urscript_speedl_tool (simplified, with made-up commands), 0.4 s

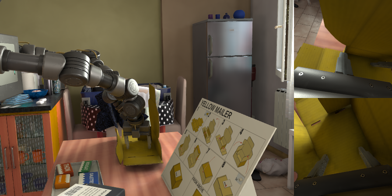R -52 403 1268, 4 93 37, 100 0 -9, 85. L -33 339 1397, 68 73 8, 12 0 -99, 0. Base. Camera 420, -1 15 99, 100 4 0

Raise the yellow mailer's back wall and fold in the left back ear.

right: speedl(in_tool([-0.043, -0.008, -0.130, 0.00, 0.00, 0.00]), a=5)
right: rq_move(138)
left: speedl(in_tool([0.002, -0.001, 0.002, 0.00, 0.00, 0.00]), a=5)
left: rq_move(255)
set_base([-0.001, 0.000, -0.002])
